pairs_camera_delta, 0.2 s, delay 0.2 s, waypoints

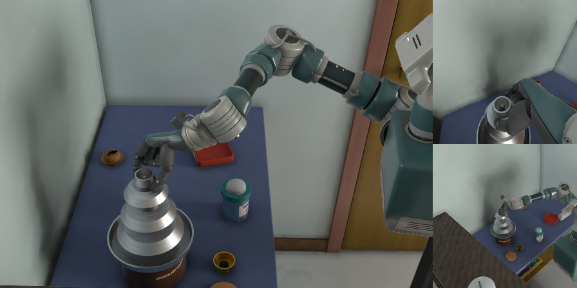R -152 74 1116, -43 88 18, -70 -46 55, 29, tips 15 15 124, 15 74 126, 7 45 63, -10 43 56, -22 42 51. Base. Camera 1051, 0 -78 -63

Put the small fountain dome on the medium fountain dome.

position x=+0 y=+7 z=+5 rotation rx=-0.1 ry=+0.9 rz=+0.0 grip=-14 thumb thumb_x=+1 thumb_y=+12 thumb_z=-2 index index_x=+1 index_y=-13 index_z=-2 middle middle_x=+0 middle_y=+0 middle_z=+0 ring ring_x=+0 ring_y=+0 ring_z=+0 little little_x=+0 little_y=+0 little_z=+0 | base forward=+1 left=+0 turn_left=+0.0
